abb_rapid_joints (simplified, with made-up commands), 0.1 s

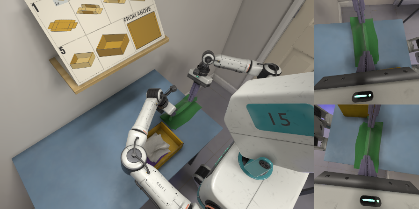R joints 79 63 -79 92 -70 85 -55, 454 -274 66, -9 43 -90, 99 -9 -14, 2. L joints 92 3 -97 67 -65 68 -34, 466 -129 67, -16 -41 -90, -99 9 14, 2. Torso joints 292. Base. Camera 184 331 969, 36 -41 -84, -73 -68 2
T_ROB_R: MoveAbsJ [79.4,63.4,-79.0,92.3,-69.6,84.5,-55.5], v10, fine, tool0;
T_ROB_R: g_MoveTo 1.9;
T_ROB_L: MoveAbsJ [92.3,2.8,-97.0,67.3,-64.7,67.7,-34.1], v10, fine, tool0;
T_ROB_L: g_MoveTo 1.9;
Set_torso [292.1];
Set_base [0.0,0.0,0.0];

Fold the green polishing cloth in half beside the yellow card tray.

T_ROB_R: MoveAbsJ [77.9,63.8,-79.7,92.9,-69.2,84.3,-55.3], v150, fine, tool0;
T_ROB_R: g_MoveTo 0.0;
T_ROB_L: MoveAbsJ [90.4,2.9,-97.0,67.6,-64.3,68.0,-33.8], v150, fine, tool0;
T_ROB_L: g_MoveTo 0.4;
